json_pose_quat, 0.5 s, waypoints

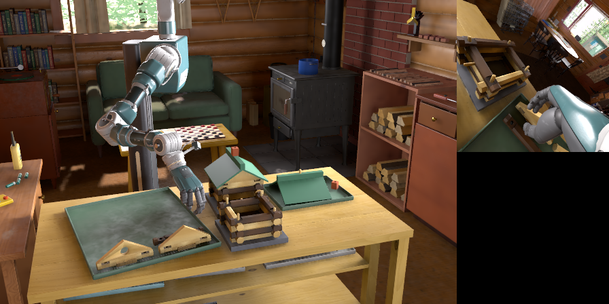R 283 -685 106, 0 -1 -100, 76 -65 0, 27, tips 15 26 124, 24 67 125, 7 68 125, -10 40 66, -21 39 60. Base. Camera 612 -2088 810, -14 93 -34, 99 14 -2
{"arm": {"position": [0.283, -0.685, 0.106], "rotation": [0.003, 0.909, 0.416, -0.002], "gripper": 0.027, "thumb": [0.015, 0.026, 0.124], "index": [0.024, 0.067, 0.125], "middle": [0.007, 0.068, 0.125], "ring": [-0.010, 0.040, 0.066], "little": [-0.021, 0.039, 0.060]}, "base": [0.000, 0.000, 0.000]}

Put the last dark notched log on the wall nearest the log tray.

{"arm": {"position": [0.239, -0.700, 0.081], "rotation": [0.003, 0.951, 0.309, 0.001], "middle": [0.007, 0.067, 0.125], "ring": [-0.010, 0.040, 0.065]}}
